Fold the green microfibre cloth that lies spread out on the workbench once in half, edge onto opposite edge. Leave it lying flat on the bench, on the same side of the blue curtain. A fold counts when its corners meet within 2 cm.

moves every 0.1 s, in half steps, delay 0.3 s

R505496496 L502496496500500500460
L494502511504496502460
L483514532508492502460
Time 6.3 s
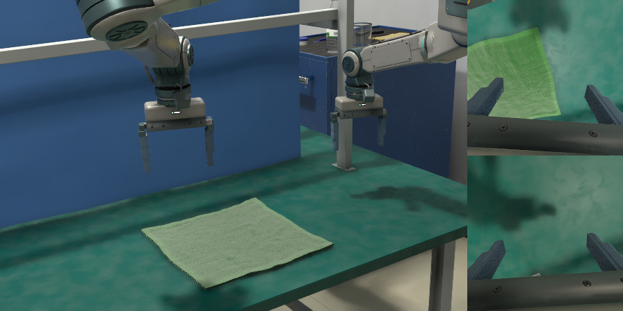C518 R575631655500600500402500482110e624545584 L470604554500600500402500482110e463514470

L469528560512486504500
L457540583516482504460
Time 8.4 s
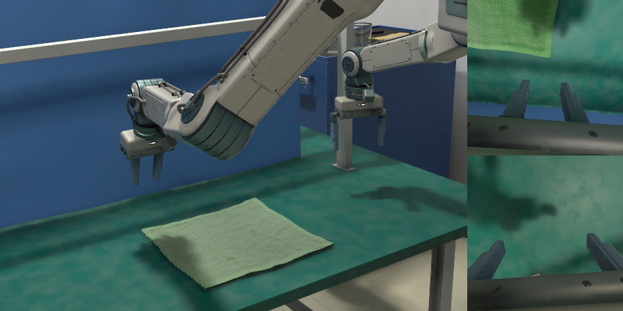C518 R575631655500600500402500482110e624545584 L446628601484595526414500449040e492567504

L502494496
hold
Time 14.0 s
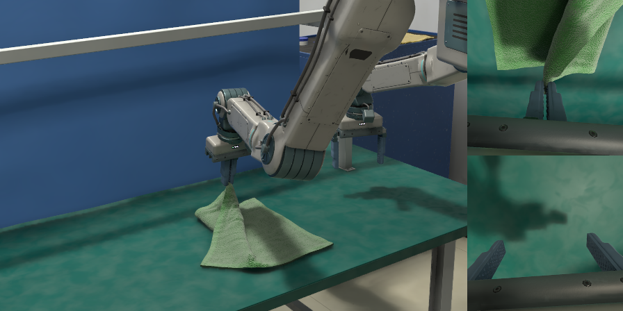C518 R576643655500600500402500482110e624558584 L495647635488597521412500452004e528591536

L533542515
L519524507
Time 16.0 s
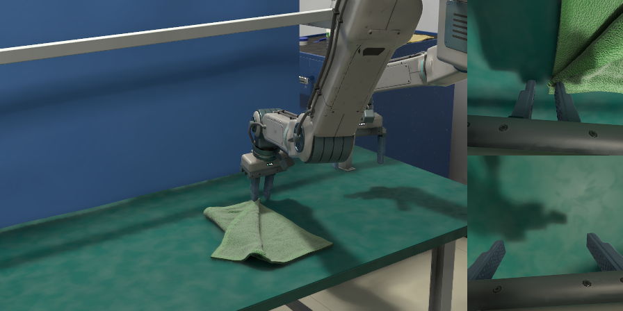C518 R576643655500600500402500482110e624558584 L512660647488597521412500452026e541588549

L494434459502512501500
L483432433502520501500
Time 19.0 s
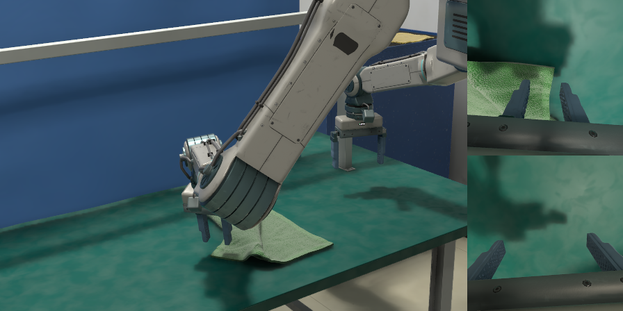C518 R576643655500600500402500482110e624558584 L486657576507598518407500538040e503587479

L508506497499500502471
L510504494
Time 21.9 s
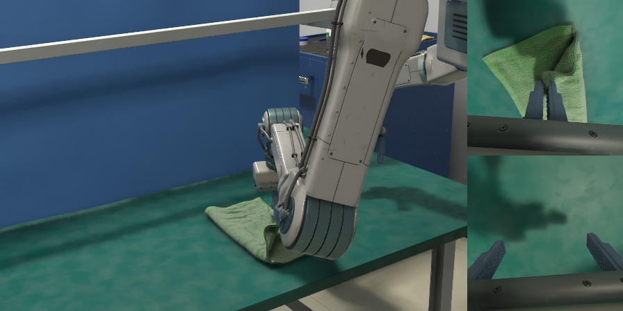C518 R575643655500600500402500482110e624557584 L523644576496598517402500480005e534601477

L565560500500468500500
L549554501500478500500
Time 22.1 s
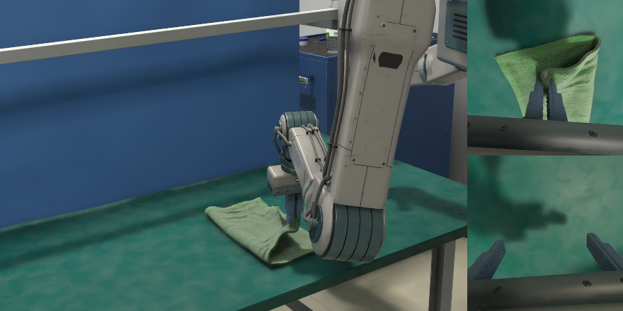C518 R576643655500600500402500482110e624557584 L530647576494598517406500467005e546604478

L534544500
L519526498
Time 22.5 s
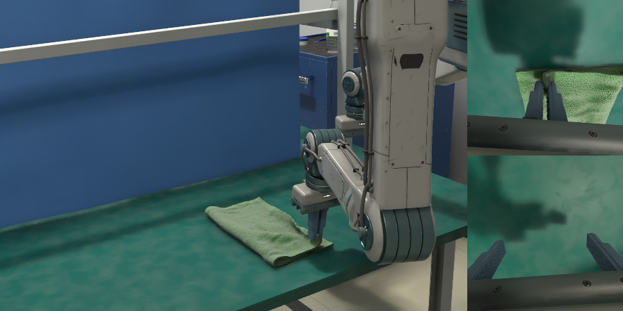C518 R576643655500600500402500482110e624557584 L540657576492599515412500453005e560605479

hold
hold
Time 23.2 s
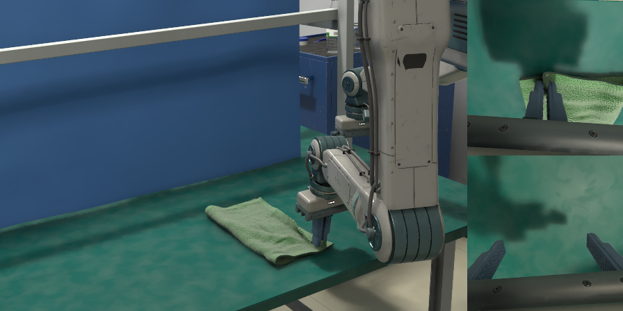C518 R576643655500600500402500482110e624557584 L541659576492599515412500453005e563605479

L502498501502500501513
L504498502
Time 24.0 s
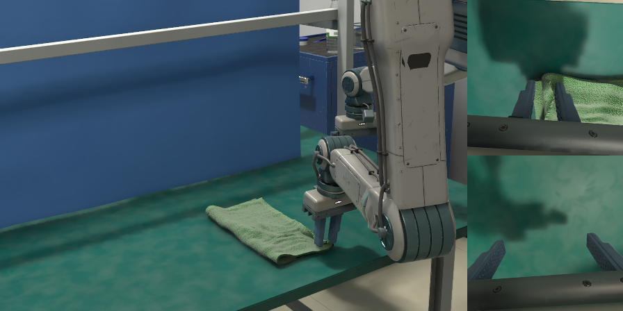C518 R576643655500600500402500482110e624557584 L545659578491598516412500453026e568605481

L528508512
L524508510
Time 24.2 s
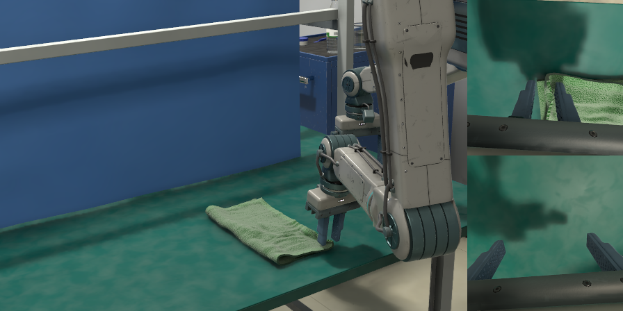C518 R576643655500600500402500482110e624557584 L547659579491598516412500452026e571605482

L521500511500500500514
L519482507
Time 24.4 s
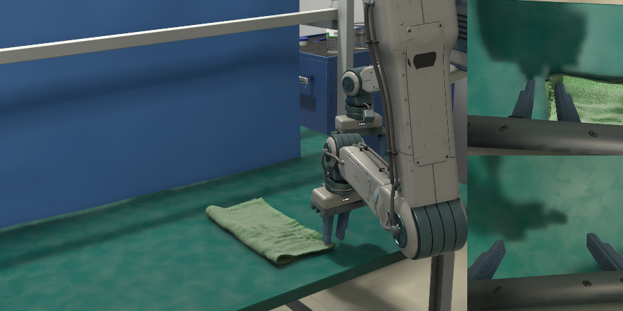C518 R576643655500600500402500482110e624557584 L550659581491598516412500452026e573605484

L514462503498500499500
L512438499496500498500
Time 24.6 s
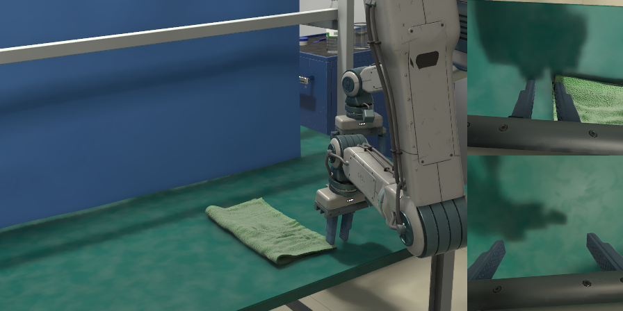C518 R576643655500600500402500482110e624557584 L552660582491598516412500453026e575605485

L509420496493500496500
L509410491491500495500
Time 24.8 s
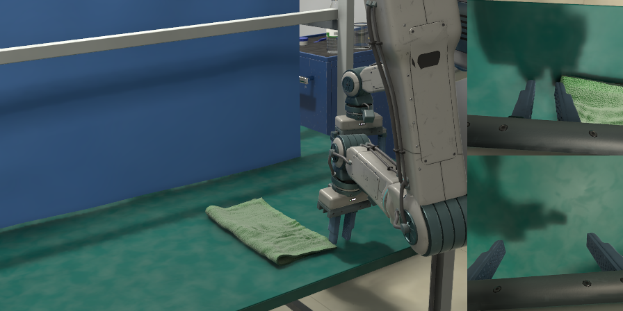C518 R576643655500600500402500482110e624557584 L553659583492598515412500453040e577604485

L508406488489500494500
L506416488489500494500
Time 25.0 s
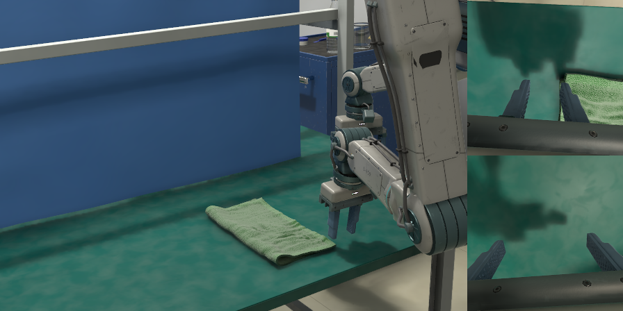C518 R576643655500600500402500482110e624557584 L554654582492599514412500453040e578604487

L506430489491500495500
L504456493493500496500
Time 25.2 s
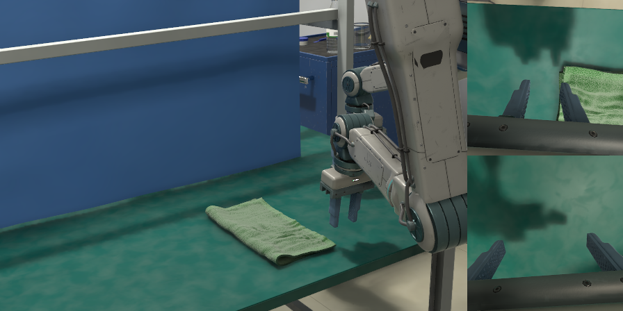C518 R576643655500600500402500482110e624557584 L555646582494599512412500453040e579604489

hold
hold
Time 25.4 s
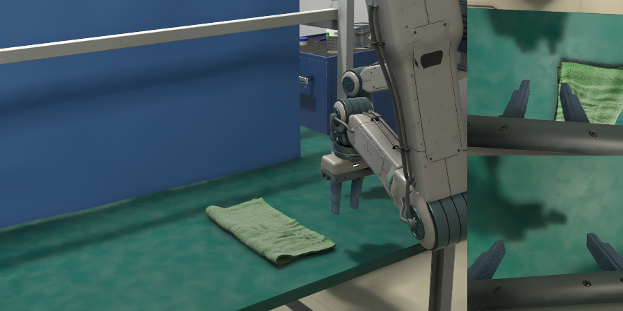C518 R576643655500600500402500482110e624557584 L555639581495600509412500453040e580604491

hold
hold
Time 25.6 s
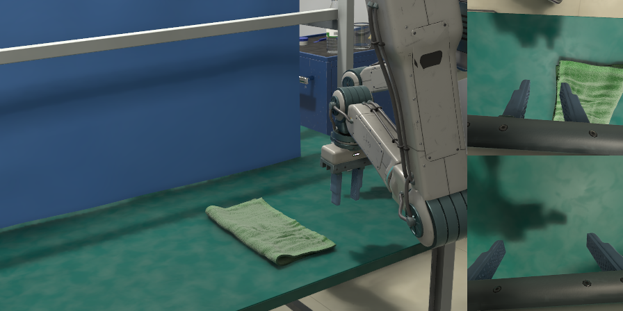C518 R576643655500600500402500482110e624557584 L555635580496600507412500453040e579604492

L484502521502500501500
L465506545504500502500
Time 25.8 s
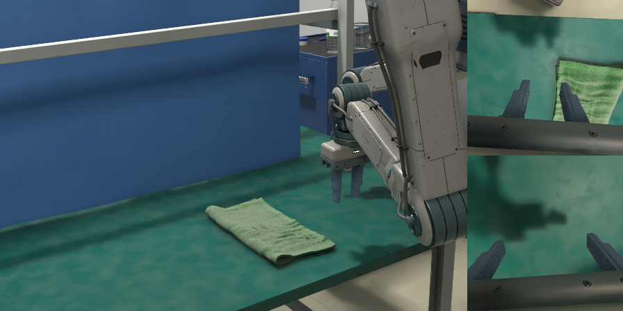C518 R576643655500600500402500482110e624557584 L555635580497600506412500453040e579604492

L443510574505498503500
L428512591507498504500
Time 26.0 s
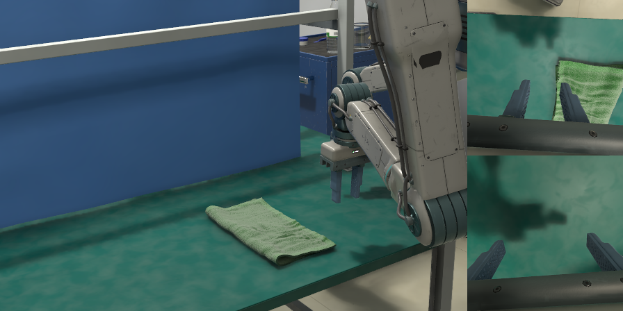C518 R576643655500600500402500482110e624557584 L555635581497600506412500453040e579605493

L420514603507498504500
L416514605507498504500
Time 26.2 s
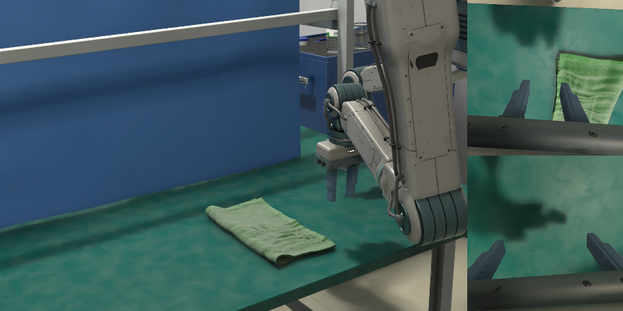C518 R576643655500600500402500482110e624557584 L551636587496600508412500452040e572605498

L417514608507498504500
L417514608509498505500
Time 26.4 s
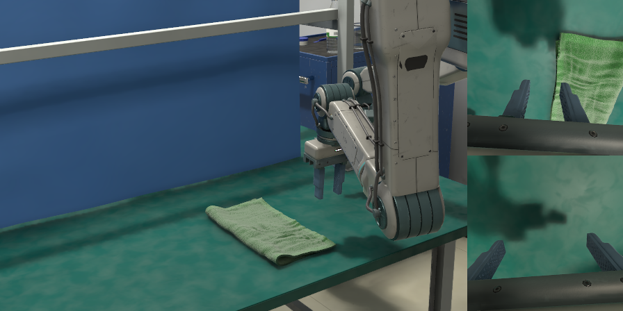C518 R576643655500600500402500482110e624557584 L544638596495599509412500452040e564606504

L417514608509498505500
L417514608509498505500
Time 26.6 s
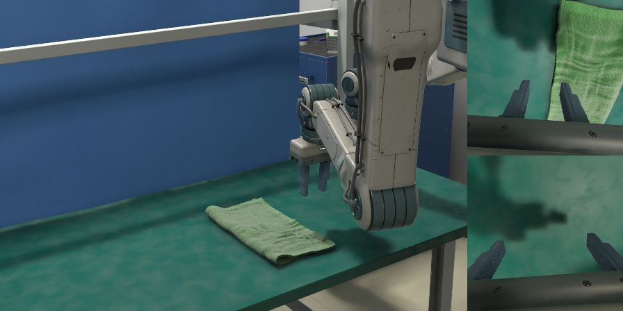C518 R575643655500600500402500482110e624557584 L537639605494599511413500451040e556605512

L422512602507498504500
L430510592507498504500
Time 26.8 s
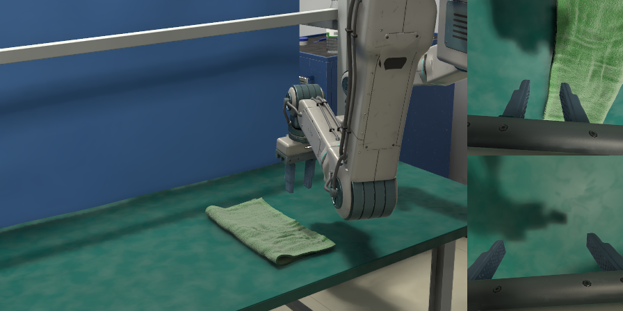C518 R576643655500600500402500482110e624558584 L529641615492599513413500451040e550602520

L441508575506498505500
L456506558
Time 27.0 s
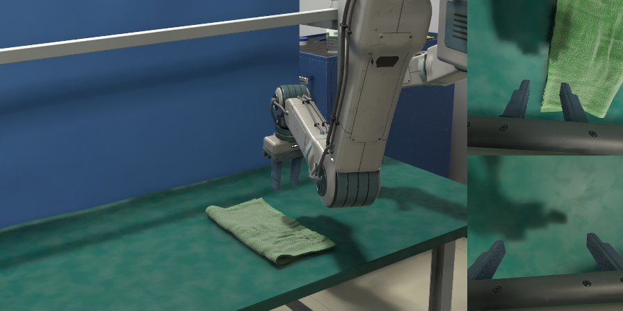C518 R575643655500600500402500482110e624558584 L522642624491598515413500450040e545599527

L475502535
L490498515
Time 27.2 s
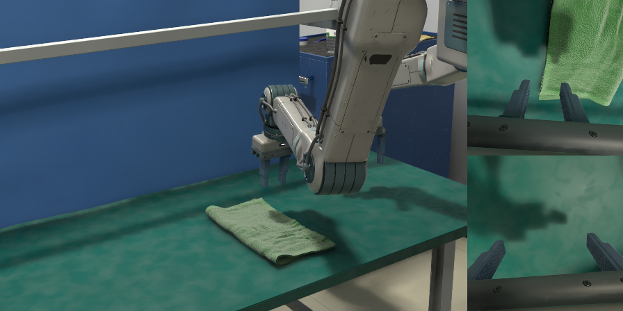C518 R575643655500600500402500482110e624558584 L516644631490598516414500449040e541596534

L499496502502500501500
hold
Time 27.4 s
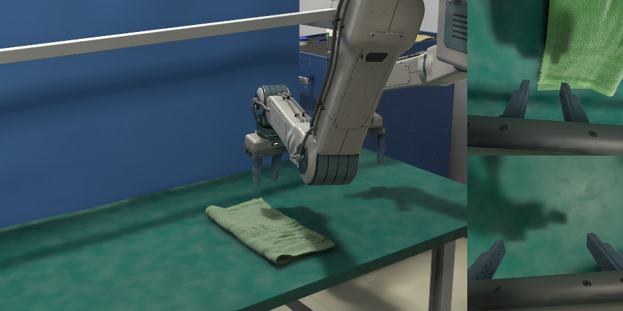C518 R575643655500600500402500482110e624558584 L513644635489598517414499449040e540594537

hold
L503498499
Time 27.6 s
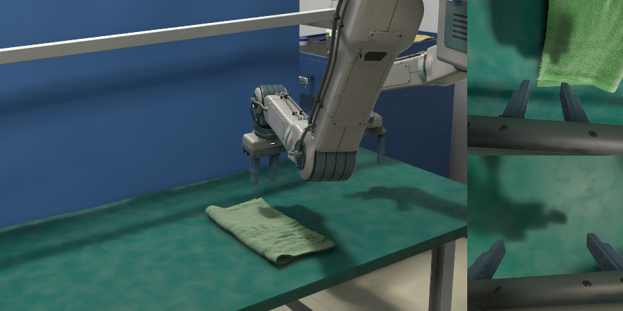C518 R575643655500600500402500482110e624558584 L513644636489598518414499449040e540594538

L501508503
L499526511502500501500
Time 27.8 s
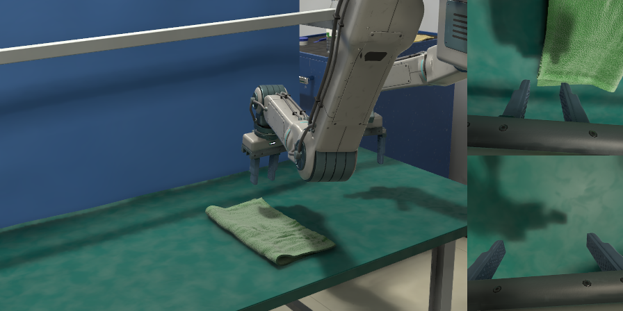C518 R575643655500600500402500482110e624558584 L513644636489598518414500449040e540594538

L497542514504500502500
L495554518505500503500
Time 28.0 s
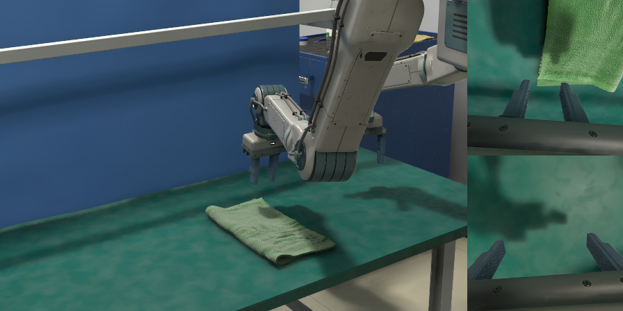C518 R575643655500600500402500482110e624558584 L513645636489598518414500449040e540594538

L496556516
L496552512504500502500
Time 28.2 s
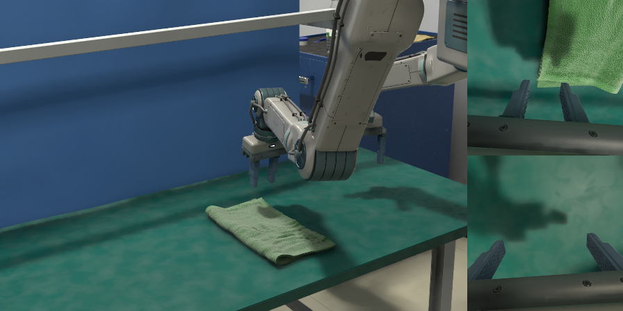C518 R575643655500600500402500482110e624558584 L512648637489598518414500449040e540594539

L499542506502500501492
L501532503502500501500
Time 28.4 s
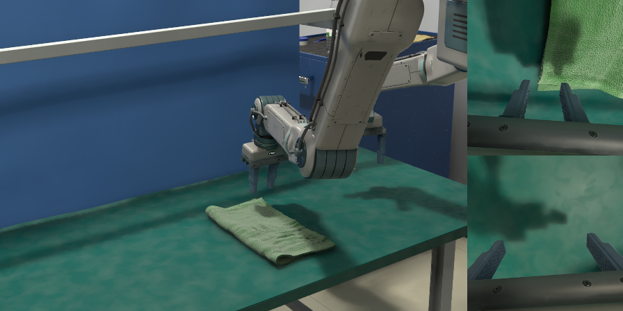C518 R575643655500600500402500482110e624558584 L512653639488597520414500449040e540593540

L500520500502500501482
L496510498
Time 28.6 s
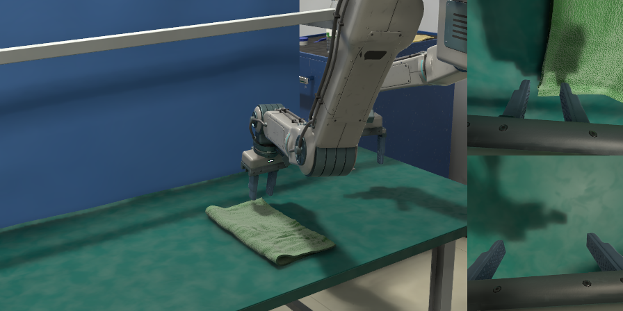C518 R575643655500600500402500482110e624558584 L512658640488597520414500449040e540593541

L492500494500500500477
L490498493500500500500
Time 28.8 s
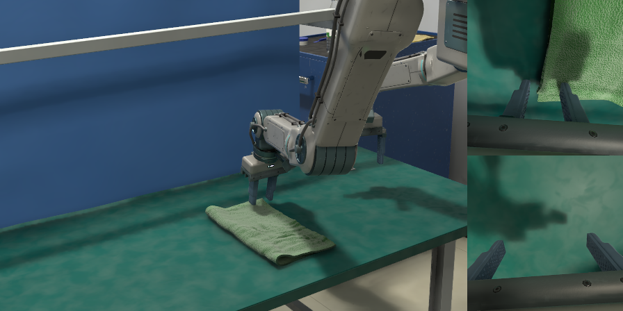C518 R575643655500600500402500482110e624558584 L511660640488597521414500449034e540592542

L489498490500500500495
L488498489500500500495
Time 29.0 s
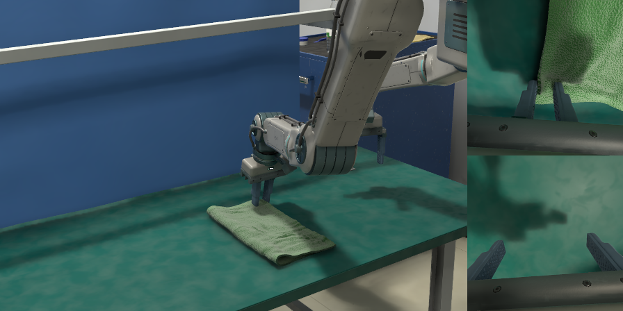C518 R575643655500600500402500482110e624558584 L511661640488597521414500449011e540592541

L488498489
L488498492
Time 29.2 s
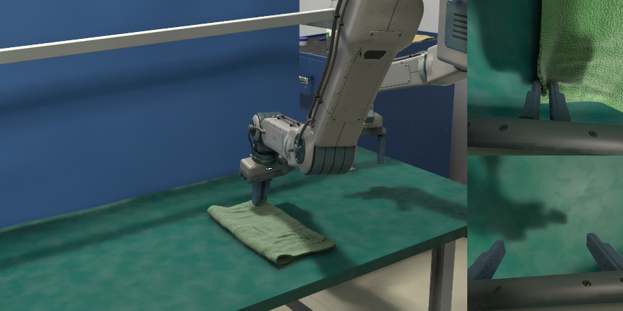C518 R576643655500600500402500482110e624558584 L510661639488597521414500449003e539592541

L492498494
hold
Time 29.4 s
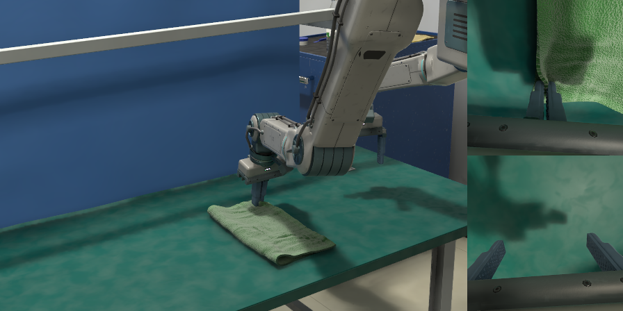C518 R576643655500600500402500482110e624558584 L509661639488597521414500449003e538593540

hold
hold
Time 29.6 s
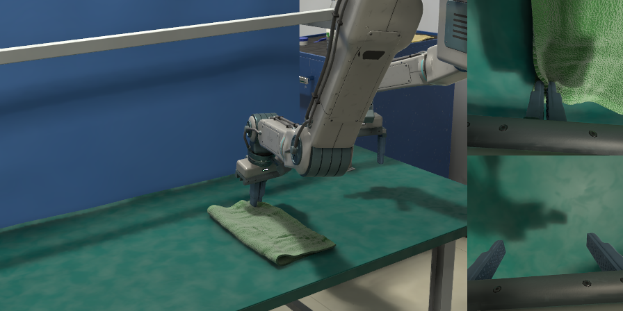C518 R576643655500600500402500482110e624558584 L508661638488597521414500449003e538593540

L500476500
L499458506
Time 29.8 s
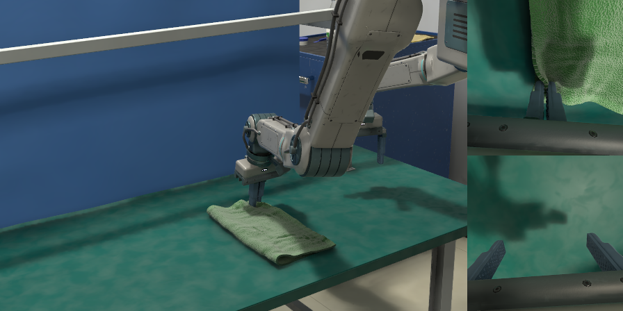C518 R576643655500600500402500482110e624558584 L508661638488597521414500449003e538593540

L493456526
L489472544
L488498541
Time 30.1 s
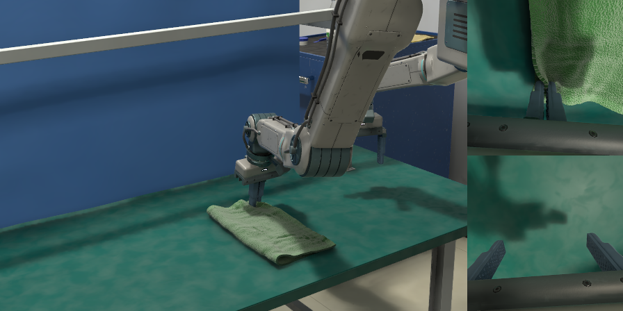C518 R575643655500600500402500482110e624558584 L507659638488597521414500449003e537593540

L493518526
L500520509
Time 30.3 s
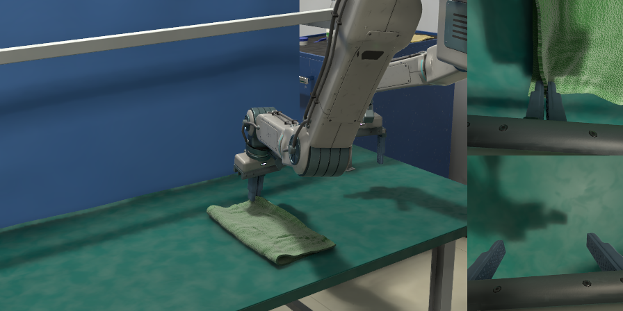C518 R575643655500600500402500482110e624558584 L507656640488597521414500449003e537591543

L502508501
hold
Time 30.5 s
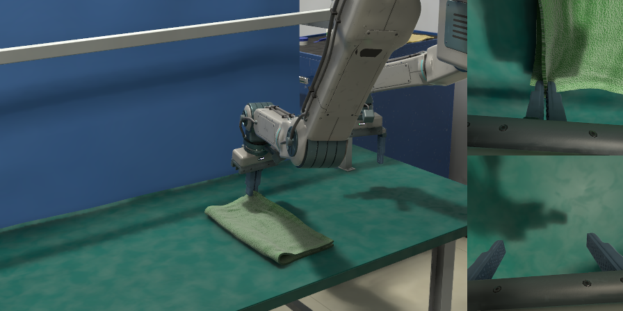C518 R575643655500600500402500482110e624558584 L505656644488597521414500449003e536588547

hold
hold
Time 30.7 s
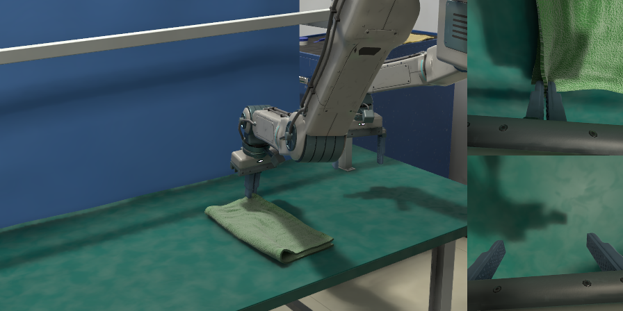C518 R575644655500600500402500482110e624558584 L505658645488597520414500449003e536588547

hold
L503500495
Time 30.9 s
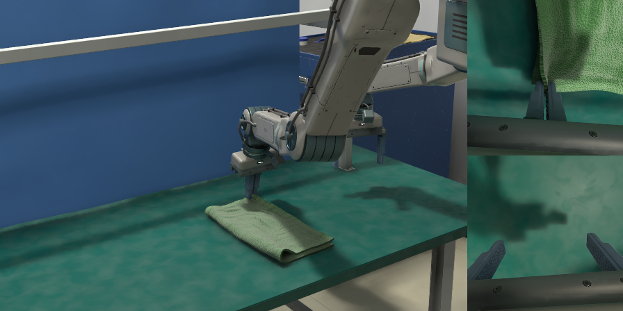C518 R575643655500600500402500482110e624558584 L505658645488597521414500449003e536588547

L506502489500500500510
L506502489
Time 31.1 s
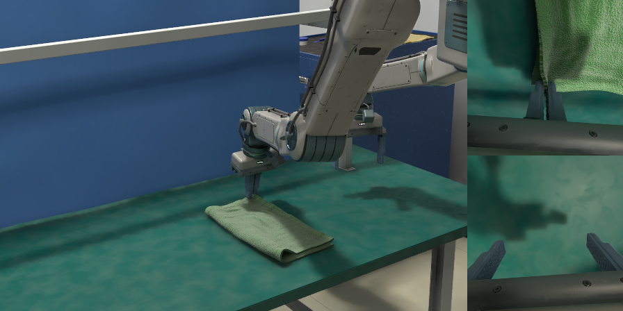C518 R575643655500600500402500482110e624558584 L505658645488597521414500449003e536588547

hold
hold
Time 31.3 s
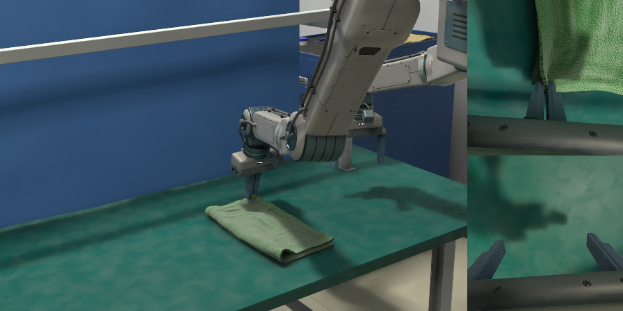C518 R575643655500600500402500482110e624558584 L505659645488597521414500449003e537588547

L503496499502500501513
L504496500
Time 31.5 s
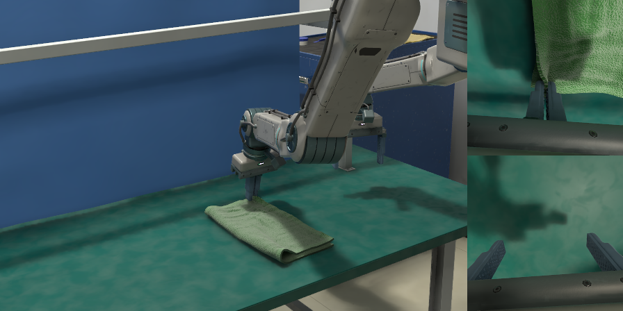C518 R575643655500600500402500482110e624558584 L506659644488597521414500449013e537589546

L508496502
L514494507
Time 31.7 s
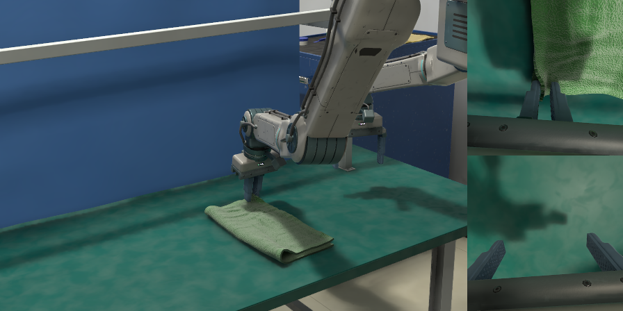C518 R575643655500600500402500482110e624558584 L506659644488597521414500449024e537589546

L518494514
L522494523
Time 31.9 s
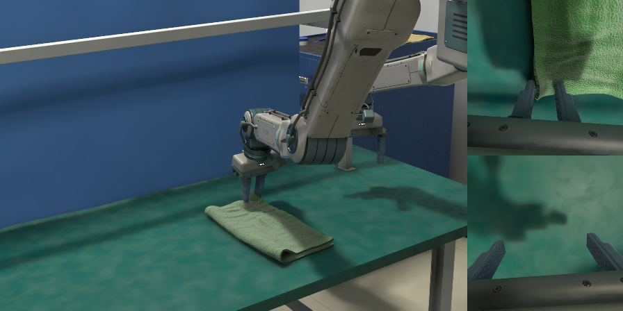C518 R575643655500600500402500482110e624558584 L506659644488597521414500449026e537589546

L525498529
L524504528
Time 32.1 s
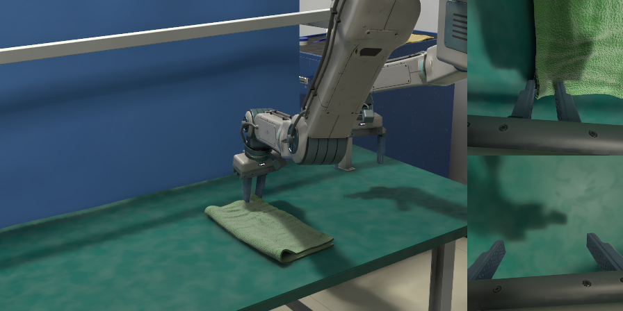C518 R575643655500600500402500482110e624558584 L507659645488597521414500449026e538589547

L522506523
L521506516
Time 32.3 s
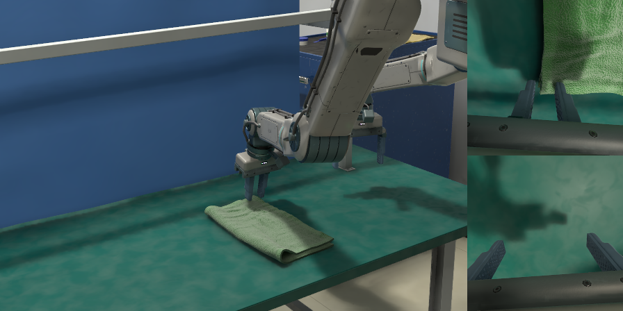C518 R575643655500600500402500482110e624558584 L509659647488597521414500449026e539587550

L520498513500500500514
L517480507
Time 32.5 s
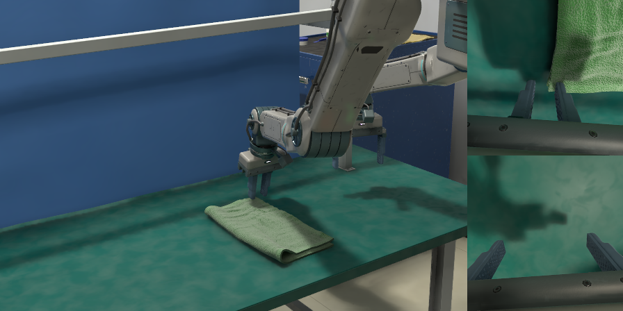C518 R575643655500600500402500482110e624558584 L511660650488597521414500449026e540586552

L514460503
L513436496
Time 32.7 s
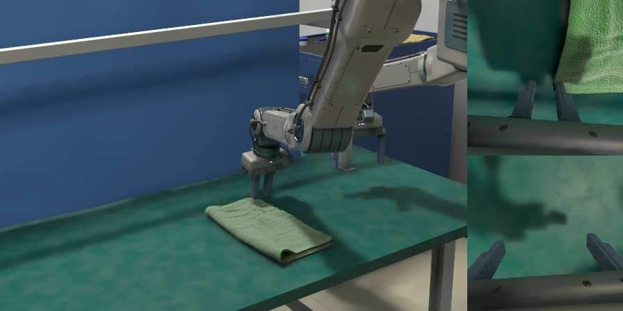C518 R575643655500600500402500482110e624558584 L512660651488597521414500449026e541585554

L514418491
L515406485
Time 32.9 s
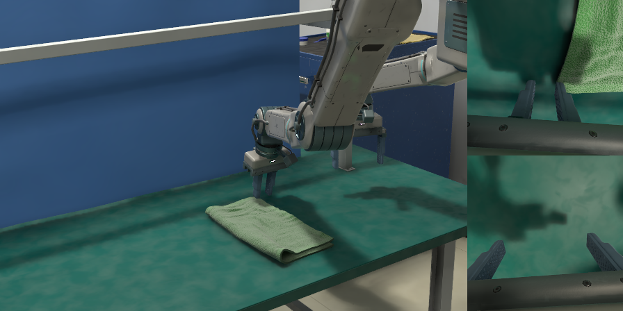C518 R575643655500600500402500482110e624558584 L514659652488597521414500449027e542585554

L514404482
L513416480
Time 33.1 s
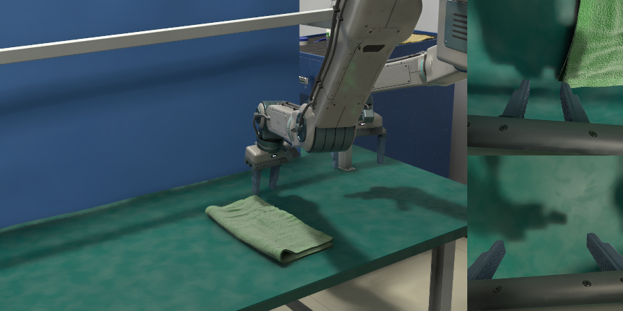C518 R575643655500600500402500482110e624558584 L515654652488597521414500449040e542587552

L509430482
L506456488
